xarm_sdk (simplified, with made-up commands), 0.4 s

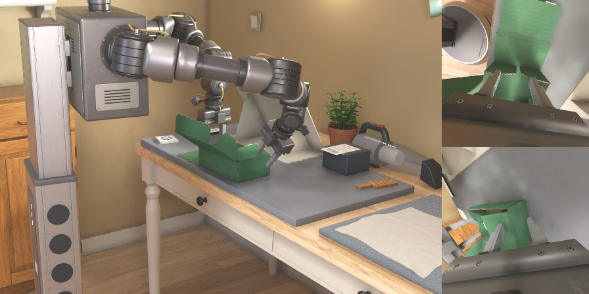R 560 -51 101, -13 58 -81, 19 -78 -59, 49. L 467 158 101, 0 0 -100, 97 23 0, 60. Base. Camera -375 -1781 733, 39 87 -29, 91 -41 1
right.set_servo_cartesian([559.5, -50.6, 101.4, -143.8, -0.6, 13.2])
right.set_gripper_position(375)
left.set_servo_cartesian([467.3, 157.8, 101.4, -179.9, 0.1, 103.2])
left.set_gripper_position(467)
base.move(0.0, 0.0, 0.0)

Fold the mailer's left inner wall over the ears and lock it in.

right.set_servo_cartesian([555.0, -21.8, 102.8, -151.2, -6.5, 10.5])
right.set_gripper_position(444)
left.set_servo_cartesian([467.2, 159.3, 91.4, -180.0, 0.1, 103.4])
left.set_gripper_position(476)
base.move(0.1, 0.0, 0.0)
